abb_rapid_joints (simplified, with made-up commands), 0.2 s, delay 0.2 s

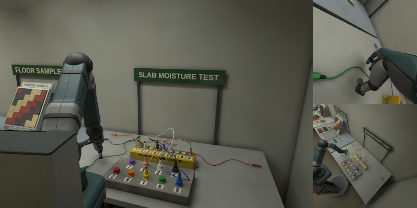R joints -9 43 117 -20 -16, 588 93 25, 9 -15 -98, 93 38 3, 36, tips 15 12 112, 15 82 113, 6 43 74. Torso joints 692. Base. Camera -420 -315 597, 96 9 -25, 9 -100 0
MoveAbsJ [-9.4,42.7,117.2,-19.8,-16.1], v10, fine, tool0;
g_MoveTo 35.9;
Set_thumb [15.2,11.6,111.8];
Set_index [15.3,81.6,112.6];
Set_middle [6.4,43.5,74.2];
Set_torso [691.7];
Set_base [0.0,0.0,0.0];

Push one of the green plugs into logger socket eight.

MoveAbsJ [-9.5,36.5,118.7,-14.9,-16.1], v150, fine, tool0;
g_MoveTo 35.7;
Set_thumb [15.3,11.0,112.3];
Set_index [15.5,81.3,112.3];
Set_middle [6.4,43.6,73.6];
